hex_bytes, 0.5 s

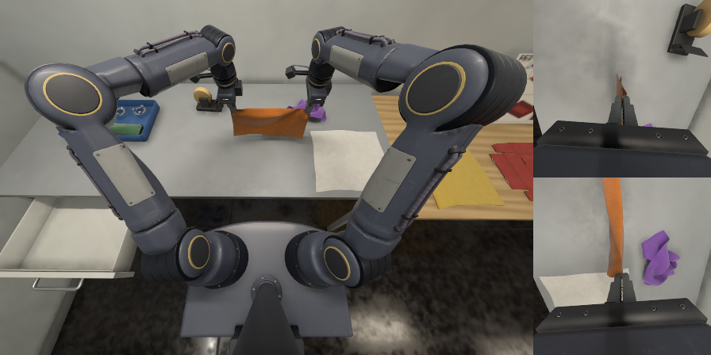R 154 467 519, -1 99 14, 0 -14 99, 2. L -122 467 517, 0 99 13, 0 -13 99, 2. Base. Head 0 63. Camera 1488, 0 89 45, 100 0 0

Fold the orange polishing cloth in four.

7FF8077F8800800800F4A7FF807800800800800FFF800800800800800
